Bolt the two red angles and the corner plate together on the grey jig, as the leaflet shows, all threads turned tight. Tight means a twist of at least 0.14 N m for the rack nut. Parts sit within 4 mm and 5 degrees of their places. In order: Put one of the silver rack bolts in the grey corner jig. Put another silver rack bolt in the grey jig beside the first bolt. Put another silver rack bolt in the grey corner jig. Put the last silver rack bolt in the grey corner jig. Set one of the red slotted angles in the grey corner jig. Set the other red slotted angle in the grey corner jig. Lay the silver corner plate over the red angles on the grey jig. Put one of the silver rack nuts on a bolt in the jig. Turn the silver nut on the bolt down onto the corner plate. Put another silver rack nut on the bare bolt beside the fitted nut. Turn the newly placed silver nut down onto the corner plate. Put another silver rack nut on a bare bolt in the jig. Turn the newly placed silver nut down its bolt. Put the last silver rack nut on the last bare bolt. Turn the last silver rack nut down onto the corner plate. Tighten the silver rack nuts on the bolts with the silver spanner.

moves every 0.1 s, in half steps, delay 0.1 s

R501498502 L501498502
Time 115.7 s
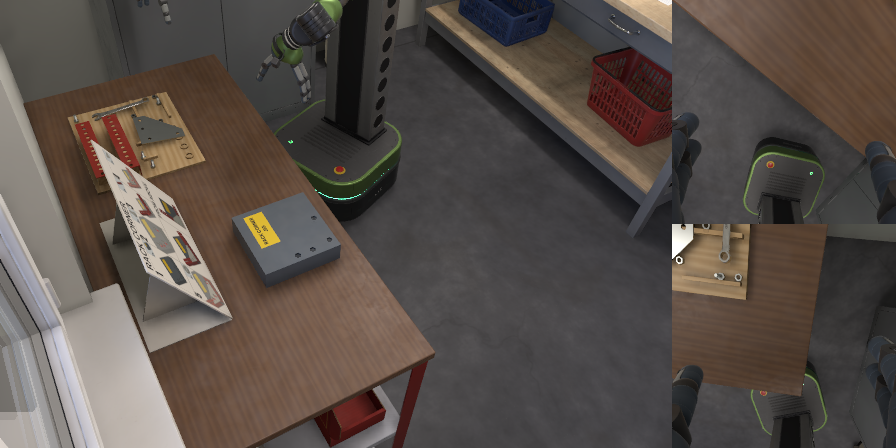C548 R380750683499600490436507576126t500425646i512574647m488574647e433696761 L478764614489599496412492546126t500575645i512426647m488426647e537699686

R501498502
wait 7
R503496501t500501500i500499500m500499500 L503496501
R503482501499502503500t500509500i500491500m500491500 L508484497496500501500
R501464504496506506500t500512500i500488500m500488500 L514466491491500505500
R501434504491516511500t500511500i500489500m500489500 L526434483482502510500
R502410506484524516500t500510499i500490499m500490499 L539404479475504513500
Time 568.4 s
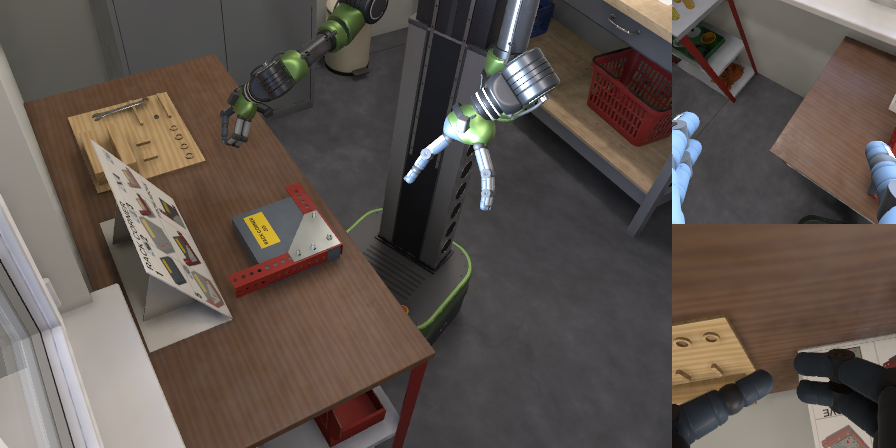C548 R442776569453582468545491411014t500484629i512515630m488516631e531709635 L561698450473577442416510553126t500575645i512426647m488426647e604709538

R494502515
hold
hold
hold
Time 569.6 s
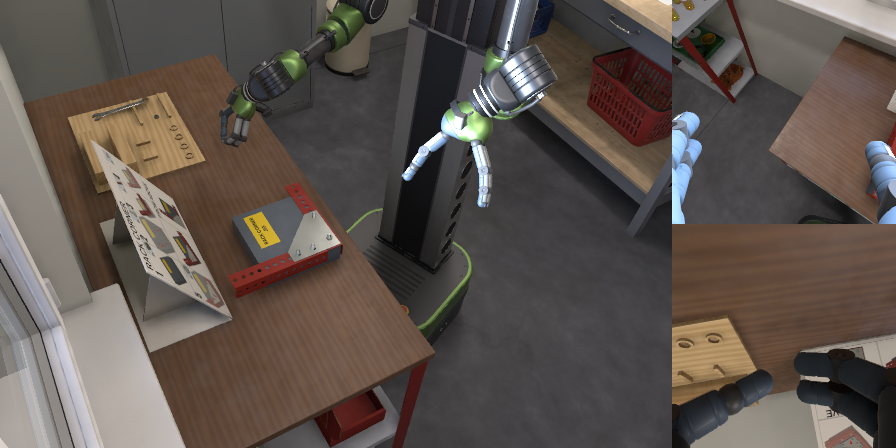C548 R441777570453582468545491411014t500484629i512515630m488516631e531709635 L560698451473577442416511553126t500575645i512426647m488426647e603709539

R500562500e497558499 L501564502e502558506
R501568502e497560499 L501568504e502560506
R501566502e497560499 L501564504e502560506
R501556502e500558500 L501556504e499558498
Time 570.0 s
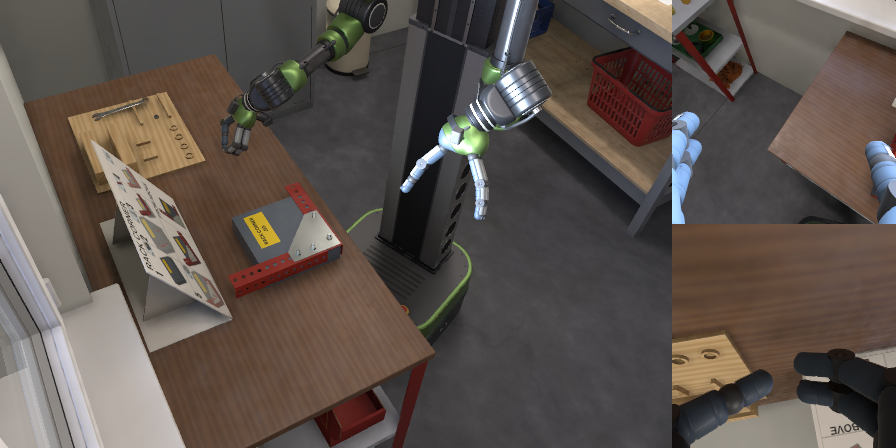C548 R441785569453582468545491411014t500484629i512515630m488516631e531716634 L560706451473577442416511553126t500575645i512426647m488426647e604717539

R501540502e501552502 L501538502e499550490
hold
hold
hold
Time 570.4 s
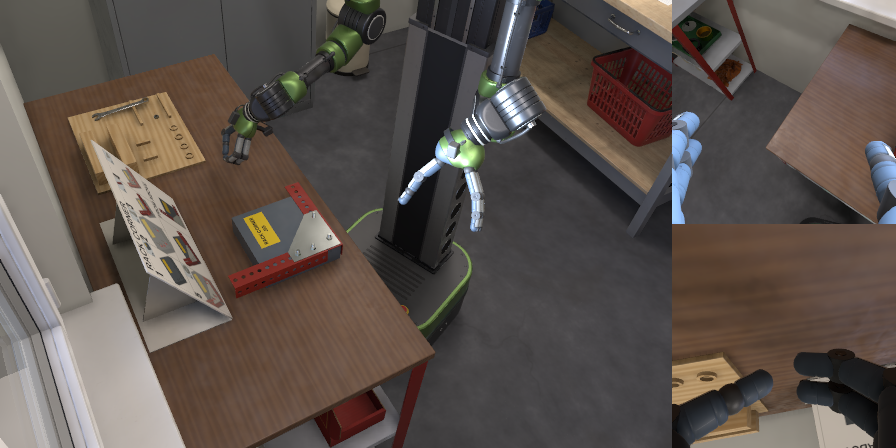C548 R441792569453582468545491411014t500484629i512515630m488516631e531724634 L560714451473577442416511553126t500575645i512426647m488426647e603725539

hold
R499498504
R493492511501500497500
R480484521
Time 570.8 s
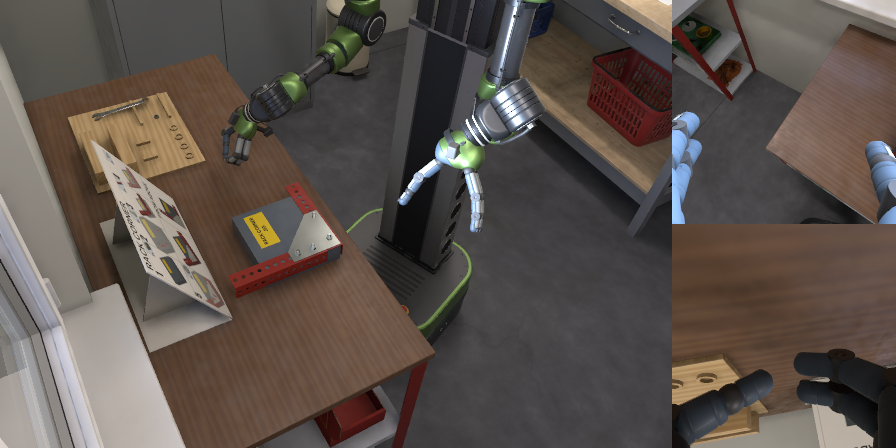C548 R441792569453582468545491411014t500484629i512515630m488516631e531725635 L560714451473577442416511553126t500575645i512426647m488426647e603725538

R455480542506502492500
R431480565509502489500
R410486585513504487500
R399492597515504487500
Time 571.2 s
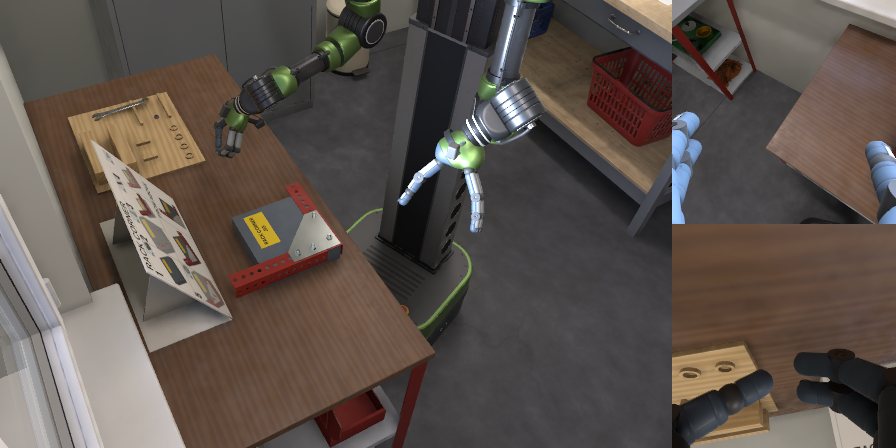C548 R434790575456585470544491411014t500484629i512515630m488516631e531725632 L560714451473577442416511553126t500575645i512426647m488426647e603725538

R394496600517506488500
R393496603519506487500
R393498603521506487500
R392498601520506483500
